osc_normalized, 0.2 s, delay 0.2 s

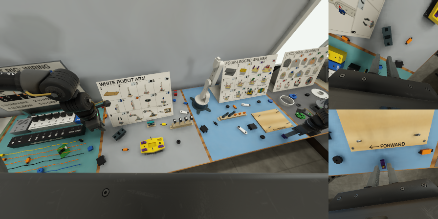R 381 -760 846, 0 0 -100, 34 -94 0, 22. L 378 325 947, 0 0 -100, -89 -46 0, 19. Base. Head 0 55. Camera 122 0 1474, 57 0 -82, 0 -100 0

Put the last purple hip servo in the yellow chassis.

[0.000, -0.002, -0.022, 0.000, 0.000, 0.000, 0.59, 0.000, 0.000, 0.000, 0.000, 0.000, 0.000, 0.65, 0.000, 0.000, 0.000, 0.000, 0.000]
